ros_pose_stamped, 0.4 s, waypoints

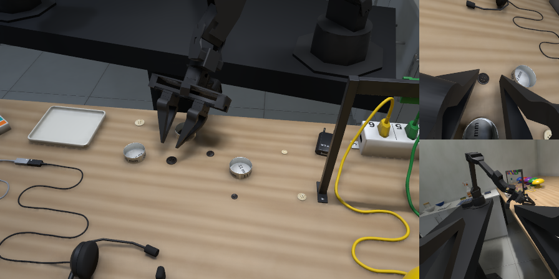R 325 -197 228, -17 99 -4, 99 17 -2, 66. L 486 219 38, 74 -11 -66, -12 -99 3, 28. Camera 933 457 510, -68 -25 -69, -33 94 -2
right_pose: {position: {x: 0.3247, y: -0.1965, z: 0.2281}, orientation: {x: -0.470, y: -0.547, z: -0.443, w: 0.533}}
right_gripper: {position: 0.0660}
left_pose: {position: {x: 0.4858, y: 0.2192, z: 0.0384}, orientation: {x: 0.910, y: -0.049, z: 0.409, w: 0.039}}
left_gripper: {position: 0.0280}

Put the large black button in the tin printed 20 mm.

left_pose: {position: {x: 0.4977, y: 0.2196, z: 0.0106}, orientation: {x: 0.922, y: -0.062, z: 0.381, w: 0.022}}
